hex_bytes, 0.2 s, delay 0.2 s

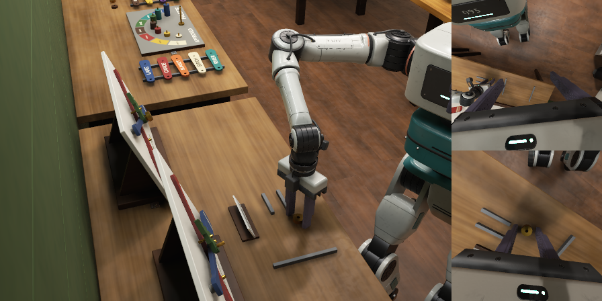R 169 979 966, 0 100 0, 63 0 -78, 49. L 483 564 804, 0 100 0, 68 0 -74, 128. Base. Camera 997, -2 61 79, 100 3 0

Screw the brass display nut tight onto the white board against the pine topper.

800800800800800800FF9800800800800800800000800800800
